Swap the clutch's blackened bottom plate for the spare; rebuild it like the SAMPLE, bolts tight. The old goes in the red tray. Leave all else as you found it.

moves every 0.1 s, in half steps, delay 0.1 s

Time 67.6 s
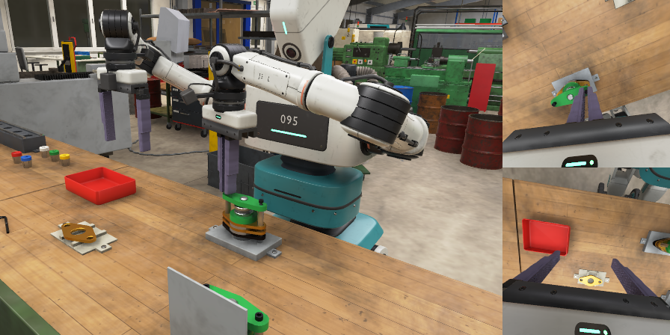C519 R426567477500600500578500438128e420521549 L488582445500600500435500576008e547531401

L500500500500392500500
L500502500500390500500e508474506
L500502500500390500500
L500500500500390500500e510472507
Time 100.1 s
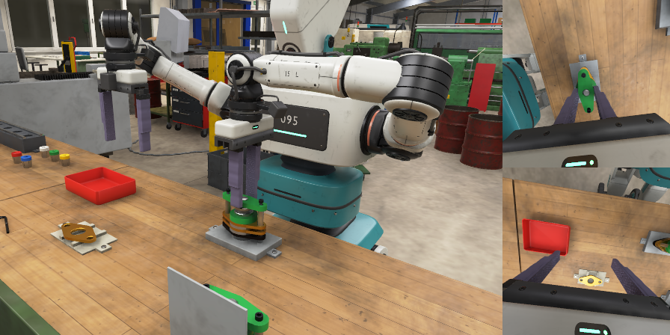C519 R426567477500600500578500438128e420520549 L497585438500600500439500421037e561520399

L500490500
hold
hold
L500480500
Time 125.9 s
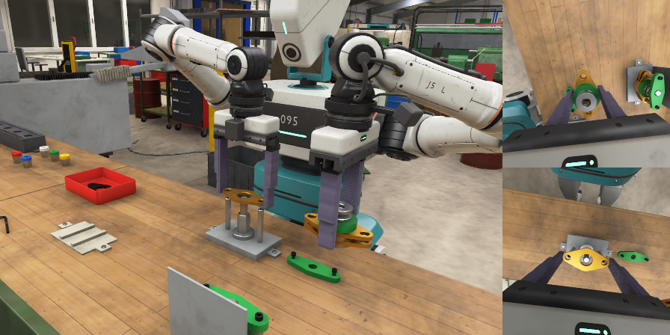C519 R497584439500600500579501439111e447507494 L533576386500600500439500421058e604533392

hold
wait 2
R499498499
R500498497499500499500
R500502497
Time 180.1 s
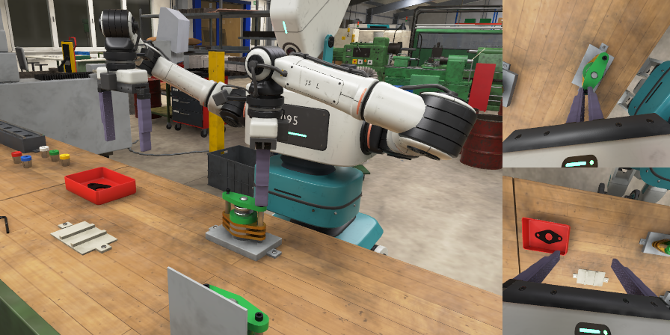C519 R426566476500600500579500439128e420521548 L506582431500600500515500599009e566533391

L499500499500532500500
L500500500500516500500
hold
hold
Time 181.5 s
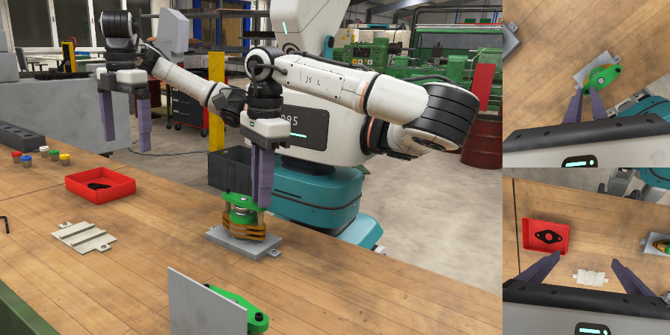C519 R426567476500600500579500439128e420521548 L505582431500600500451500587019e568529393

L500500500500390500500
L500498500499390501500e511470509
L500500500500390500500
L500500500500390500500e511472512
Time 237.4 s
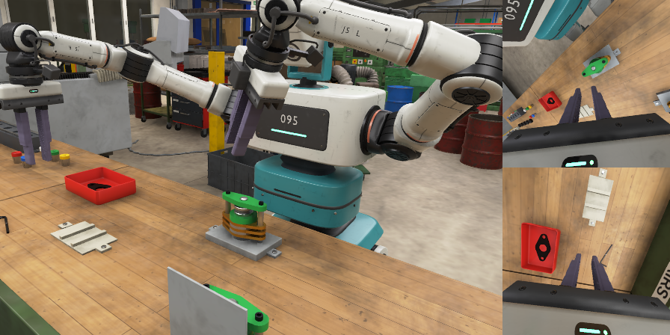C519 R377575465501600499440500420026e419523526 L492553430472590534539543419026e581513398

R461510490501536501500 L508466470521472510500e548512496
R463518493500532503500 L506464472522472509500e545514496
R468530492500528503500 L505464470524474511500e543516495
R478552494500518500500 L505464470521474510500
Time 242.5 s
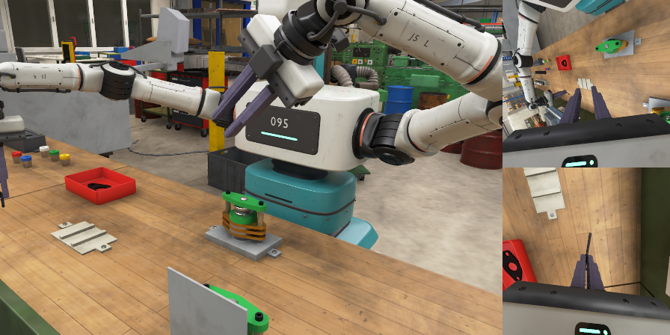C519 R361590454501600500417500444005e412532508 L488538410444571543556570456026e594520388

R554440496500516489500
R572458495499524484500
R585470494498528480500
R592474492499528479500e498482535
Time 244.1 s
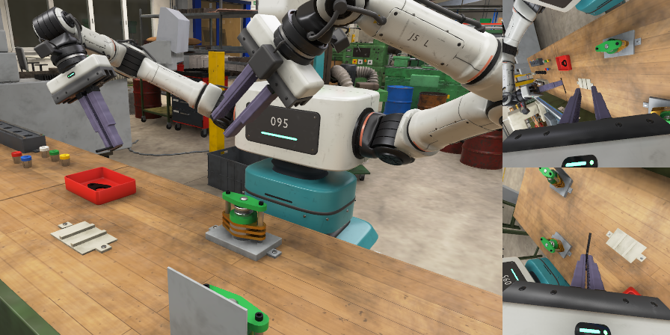C519 R432559447546586478415550516005e413521533 L488538410444571543556570456026e594520388

R589472487499530479500
R588472488499530479500
R587474487499528479500e508492526 L499502501
R581480484498524480500e508488517 L493508507
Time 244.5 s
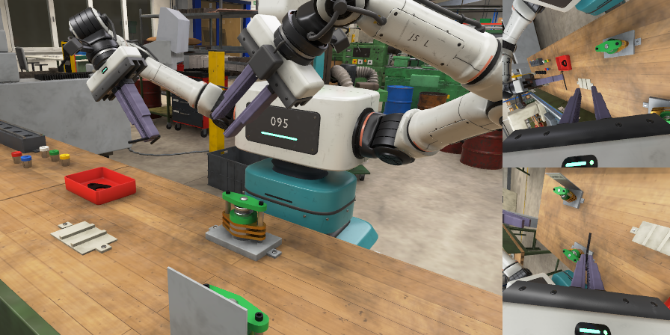C519 R452553444553578466430563534005e413521540 L488538410444571543556570456026e594520388

R574488479499520484500 L486518511
R564500472499514490500 L477526516
R556512466500506494500 L473532521
R552520462 L471534522
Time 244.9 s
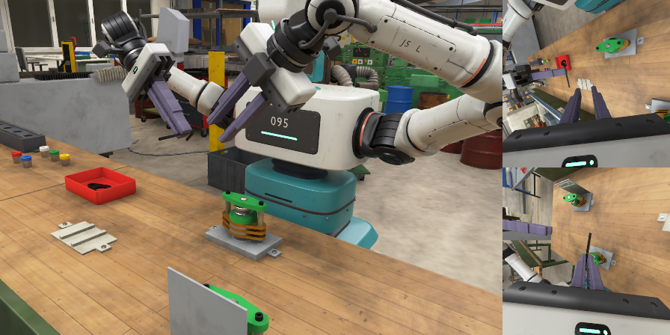C519 R468550440555571457443570543005e415518540 L485542412444571543556570456026e593520387

R549522462 L471532522
R540518467 L477526519501500501500
R530514477 L484520515
R517508486 L493510507
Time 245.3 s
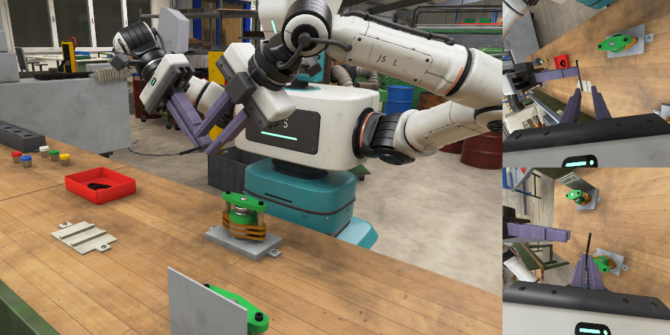C519 R479555432556571457444570544005e416514531 L479548417444571544556571456026e589521386

L497504503
hold
hold
hold
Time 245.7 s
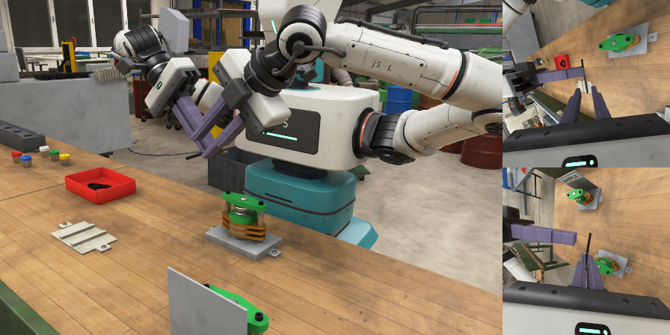C519 R481556430556571457444571544005e417513529 L478550418444571544556571456026e588522386

L496508504
L488516511500498500500
L484518512
L486518511501498499500e489494503
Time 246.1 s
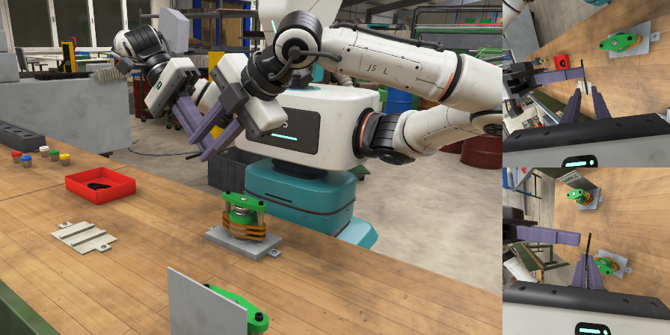C519 R481556430556571457444571544005e417513529 L476552419444571543556571457026e587522386

Re504494504 L486518511
L487516512
L490514510
L490514507
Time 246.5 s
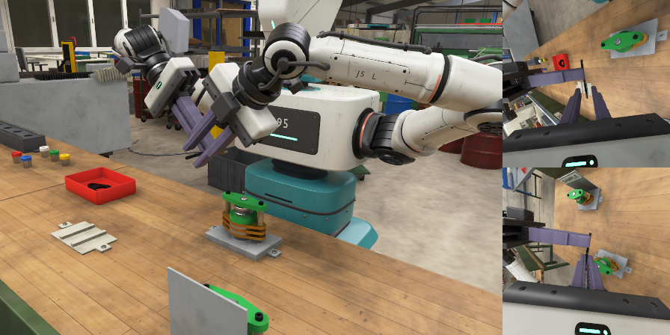C519 R481556430556571457444571544005e417513530 L473556422444571543557571458026e585521386

L493508504
L497504503
hold
L500500500500500500474
hold
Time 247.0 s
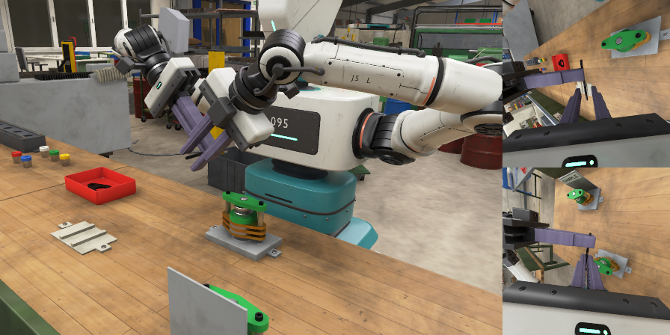C519 R481556430556571457444571544005e417513530 L472557422444571543557571458026e584522386

hold
hold
hold
hold
hold
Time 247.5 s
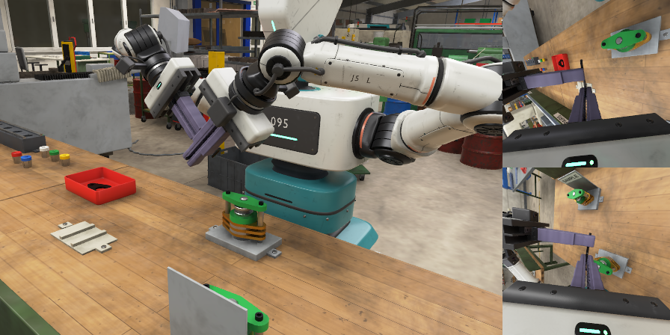C519 R481556430556571457444571544005e417513529 L472557422444571543557571458004e584522386

hold
R500500500500500500521
hold
hold
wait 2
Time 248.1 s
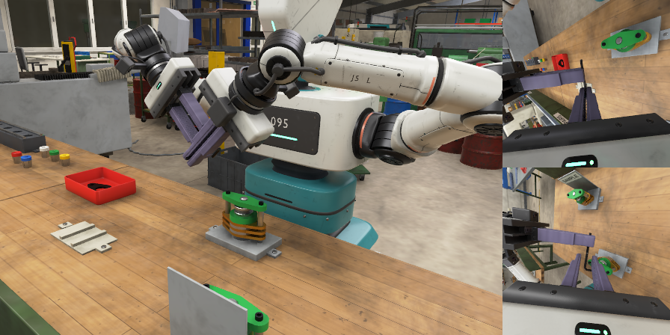C519 R481556430556571457444571544026e417513529 L472557422444571543557571458004e584522386

hold
R496494504
R486482511
R477470519
R470464526
R465468533
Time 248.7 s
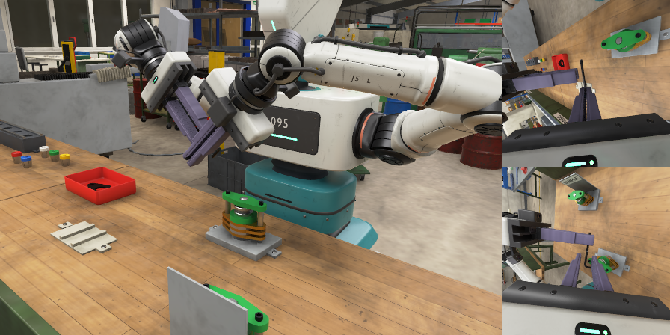C519 R478552432556571457444571544026e417513532 L472557422444571543557571458004e584522386

R466480540
R468500553500500500500
R469522569
R467536578 L503500500499498499500
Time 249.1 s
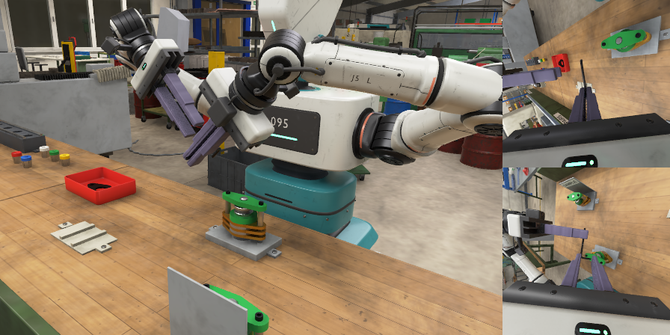C519 R471548441556571456444571543026e415518542 L472557422444571543557571458004e584522386

R468542583 L509502497497494494500
R468542583 L517506492496490487500
R467542584 L527510488496484482500
R468542580 L533510485493480479500
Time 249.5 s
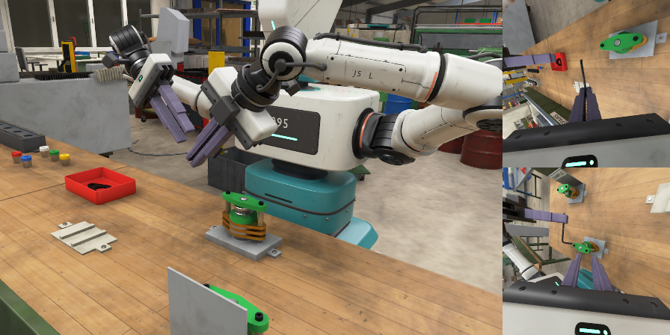C519 R464556459556570456445571543026e414532559 L474558422446574540561567459004e585520387

R471540574 L537510484492478477500
R476532562 L539510485494476476500
R482522545 L539510485494476476500e505464523
R491514525 L540510484492476474500e502464523
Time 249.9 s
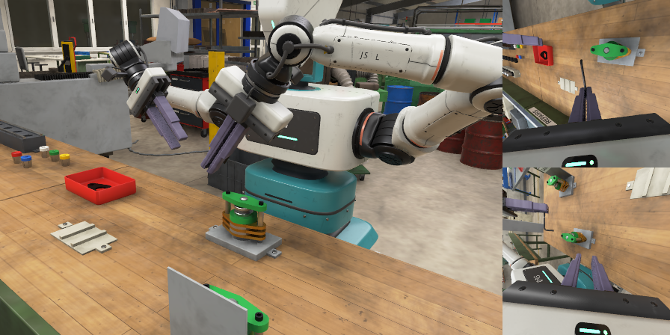C519 R457565475556570456445571543026e418549573 L482560418453584528578554468004e587514390

R496506510 L540510484494476473500e498470521
L540510484495478474500e497472520
L540510484494478476500
L541508486494476476500
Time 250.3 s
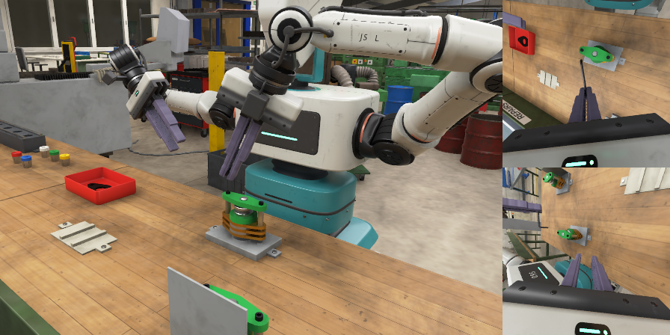C519 R456566478556571456444571543026e420552575 L490562415466593516591537481004e588507395

L541510486492476474500
L540508487492478474500
L540508487494478476500
L540508487495478477500
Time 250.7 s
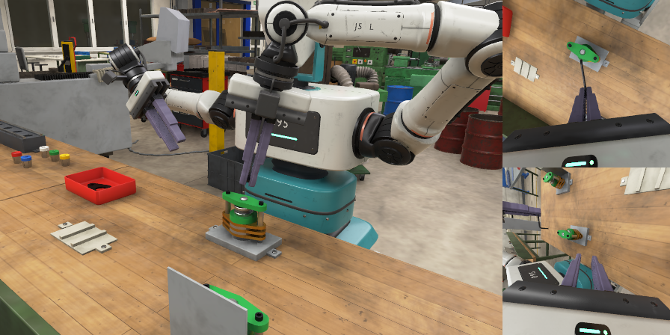C519 R456566478556571457444571544026e420552575 L499564412482598506598518496004e586502398

L537510487493478479500
L528516492495484483500e488486514
L517526495497490489500e491492508
L510530496499494493500
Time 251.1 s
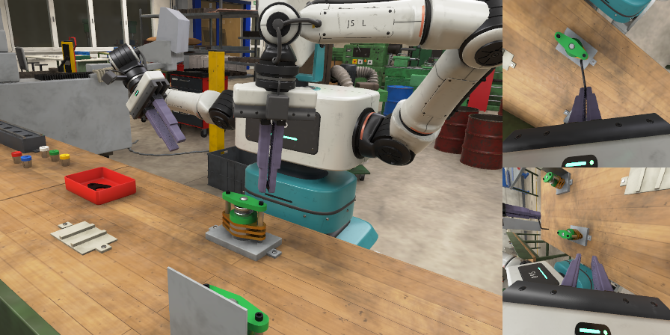C519 R456566478556571457444571544026e420552575 L507567409497600501599503511004e584499401

L504532499
L501526501
L500512500
hold
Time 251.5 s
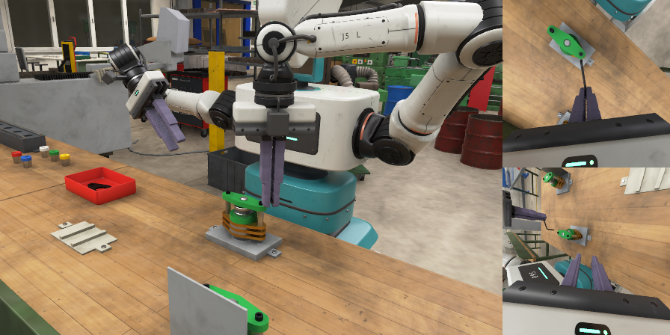C519 R456566478556571457444571544026e420552575 L509573409500600500599500514004e583499401

hold
hold
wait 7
L498502510
L497506520499500499500
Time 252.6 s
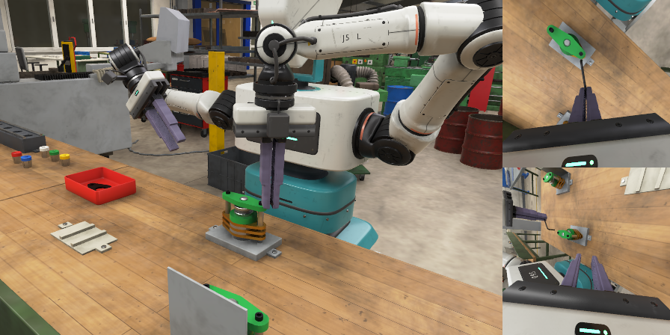C519 R456566478556571457444571544026e420552575 L508574409500600500599500514004e583500401

L497508520
L498508513
L500506506
L499504501
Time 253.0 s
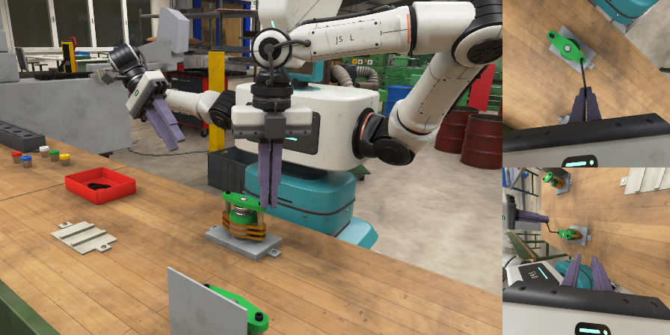C519 R456566478556571457444571544026e420552575 L508575413501600499599499514004e581499401

L500504500
L500504500
L500504500
L500504500
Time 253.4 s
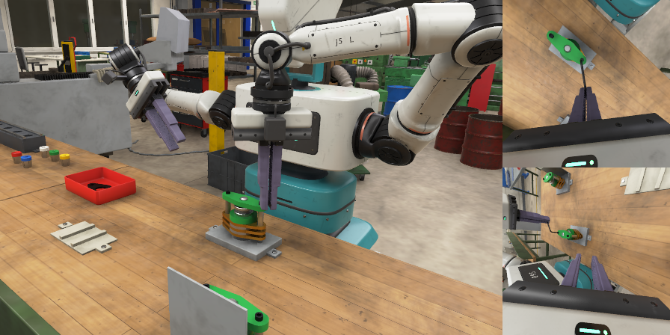C519 R456566478556571457444571544026e420552575 L508576413501600499599500514004e581499401

L501504499
L500506497499502501500
L497506497499506501500
L494504497497510500500
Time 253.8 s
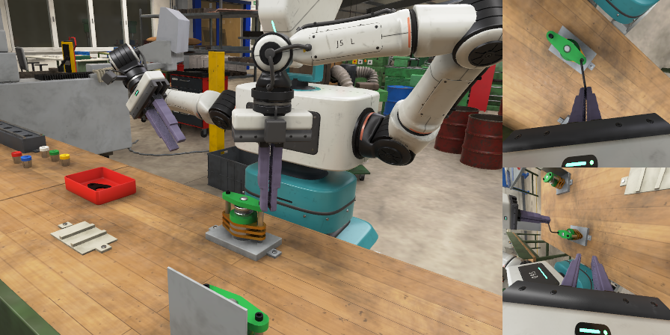C519 R456566478556571457444571543026e420552575 L508577413500600500599500513004e581499401

L489502497499516499500
L484502498499524499500
L480502499497528500500
L480502499499530501500
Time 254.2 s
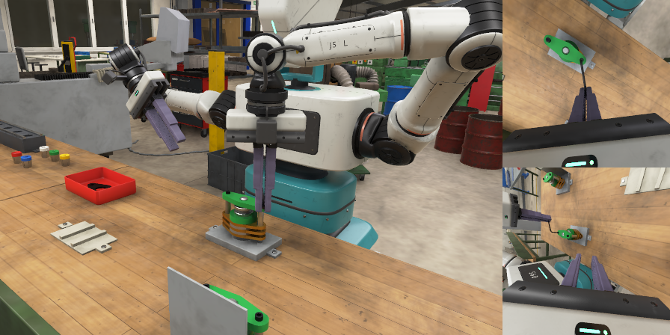C519 R456566478556571457444571544026e420552575 L505577412501600500600499498004e579501399

L479502501499532501500e480504497
L477502502499534501500e477502499
L479502504499534501500
L479502504500532500500
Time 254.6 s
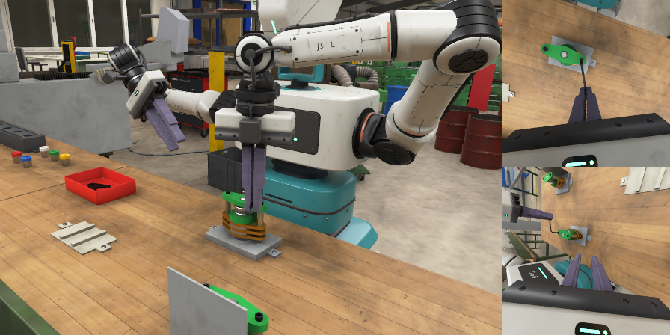C519 R456566478556571457444571544026e420552575 L500577413500600500597500474004e574502398

L479500507500532500500
L479500507499534501500
L479500509499534501500
L480502511499532501500
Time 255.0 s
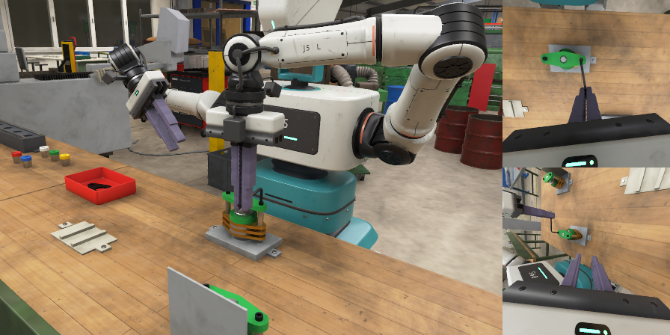C519 R456566478556571457444571544026e420552575 L496577415500600500587499451004e569504397

L480502511500532503500e483502502
L481502512500534503500
L481502512499534501500
L484502512499530501500
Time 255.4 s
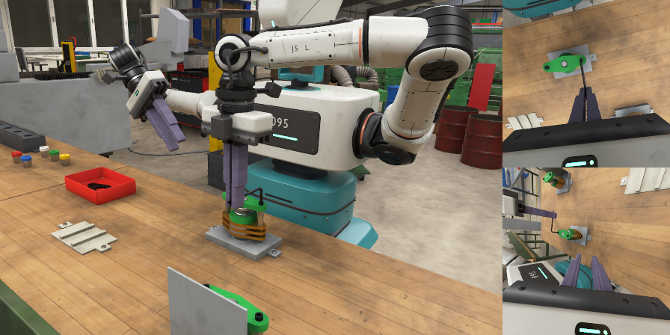C519 R456566478556571457444571544026e420552575 L492577418500600500572500431004e565505397

L494502503500510503500
L503502494500488503500
L509504489499478501500
L509504489500480500500
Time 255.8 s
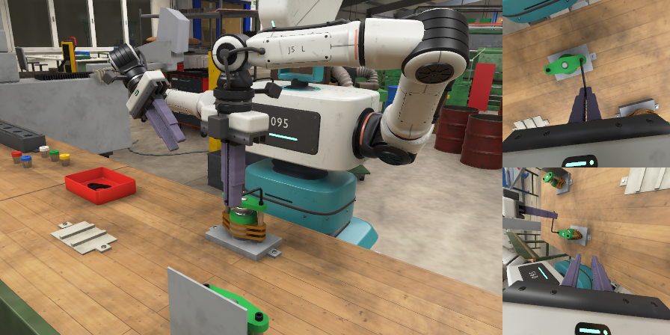C519 R456566478556571457444571544026e420552575 L492578418500600500571500429004e564506397

R500500500 L501502499500498500500
L493500507499516501500
L485500514499528501500
L484502518500534500500e480500505
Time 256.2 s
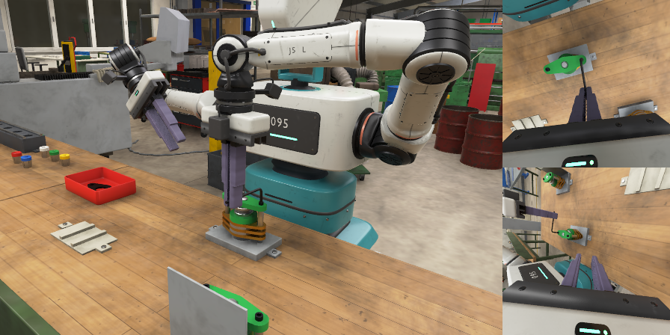C519 R456566478556571457444571544026e420552575 L492578418500600499569500427004e564506397

L484502521500536500500
L484502524500538500500
L485502525501538501500
L487502527501538501500
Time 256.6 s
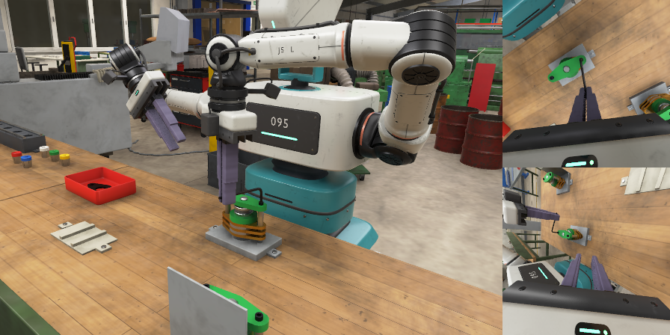C519 R456566478556571457444571544026e420552575 L489578422500600499547499412004e560506398

L489502529501538501500
L491502531503540500500
L494502531503540500500
L495502532503538500500e487502504
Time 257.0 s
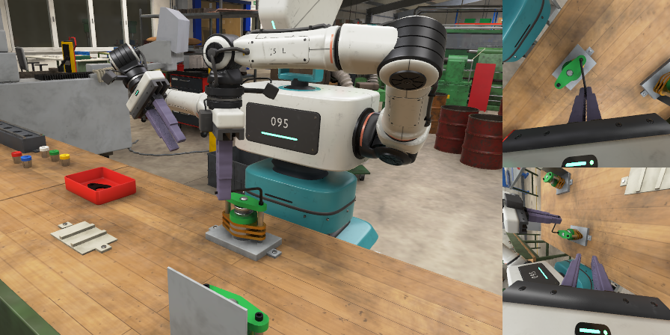C519 R456566478556571457444571544026e420552575 L487578427500600499521499402004e556508397

L498502532503538500500
L501502533503538500500
L501502524503524500500
hold
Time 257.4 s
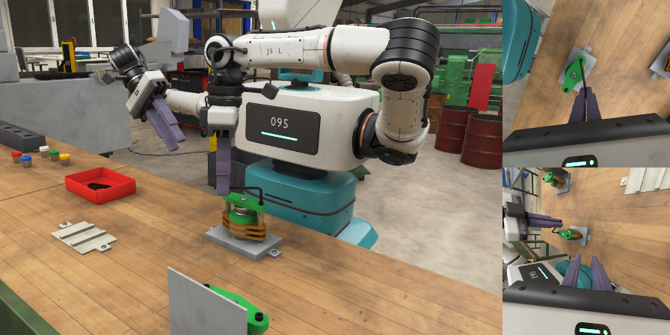C519 R456566478556571457444571544026e420552575 L486578432498600499495499400004e554508398

L501504510503504497500
hold
hold
L501502518501516499500
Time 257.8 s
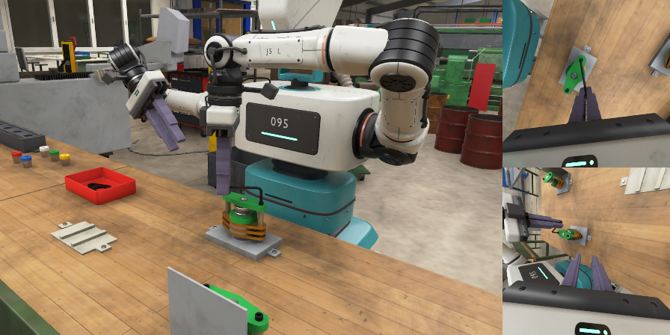C519 R456566478556571457444571544026e420552575 L486578432499600499494499400004e553509398

L504504527501530499500
L506504530503534497500
L508504531503536497500
L511504531503536497500
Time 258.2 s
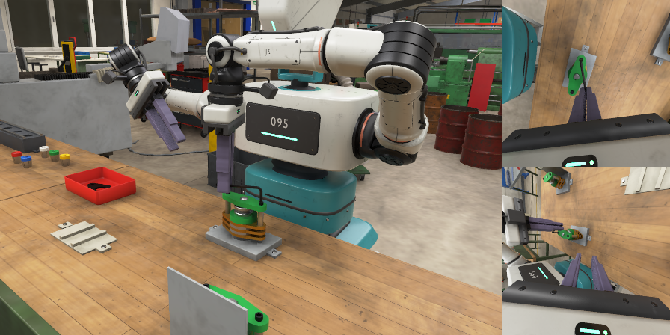C519 R456566478556571457444571544026e420552575 L487577436499600499475498403004e552510398

L513504531503536497500e494504500
L515504530503536497500e496504498
L518504530503536497500e493506498
L519504529503536497500e494508497
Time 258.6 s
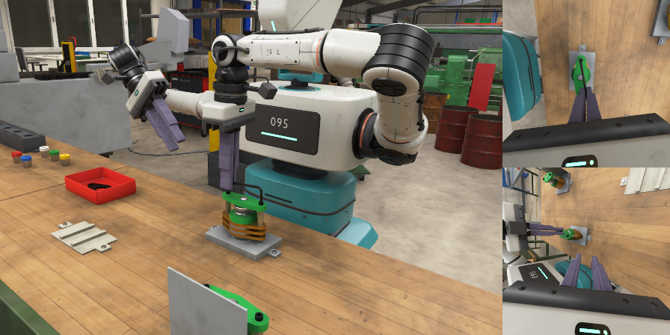C519 R456566478556571457444571544026e420552575 L489577440498600499453498412004e551510398

L522506529502536496500e494508497
L523506527503536494500e493508498
L525506526503536494500
L528506526502536496500
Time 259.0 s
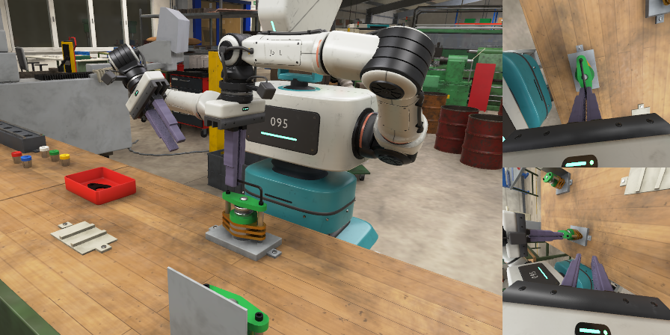C519 R456566478556571457444571544026e420552575 L491577444497600500433498426004e551511397

L529506525502538496500
L532506522503538494500
L532506519502536493500
L533508518500536494500
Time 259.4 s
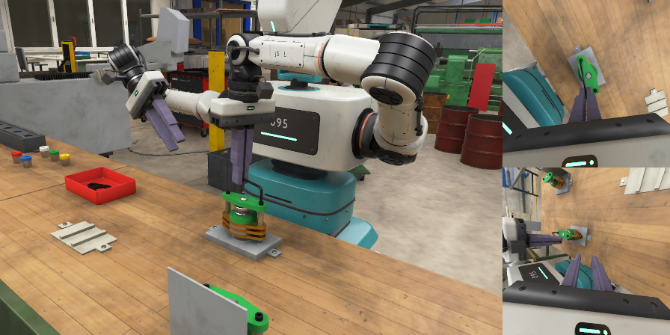C519 R456566478556571457444571544026e420552575 L495577447497600500417498445004e551513396

L535508516500536494500
L538508514502536493500
L539508512502536493500e506508492
L541508511500536494500
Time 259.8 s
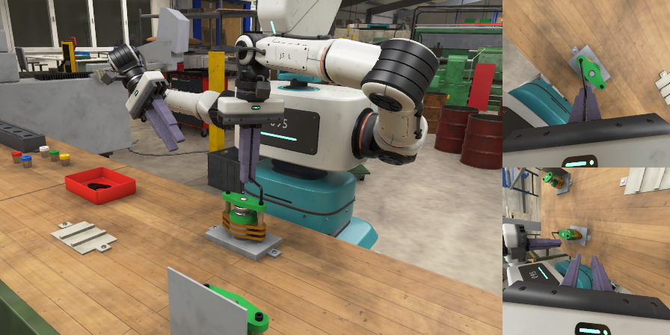C519 R456566478556571457444571544026e420552575 L499577449497600500406497466004e552515394

L542508507500536494500
L544508505499536493500
L544508503499536493500
L544508500499536493500
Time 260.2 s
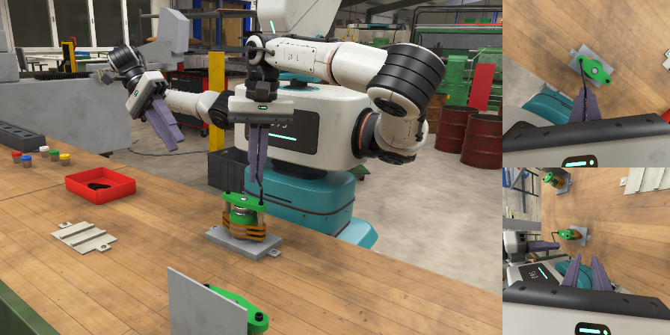C519 R456567478556571457444571544026e420552575 L503577450496600501401496490004e554517392

L544508497500536492500
L544508494497536491500
L544508491497536491500
L540508490497528491500
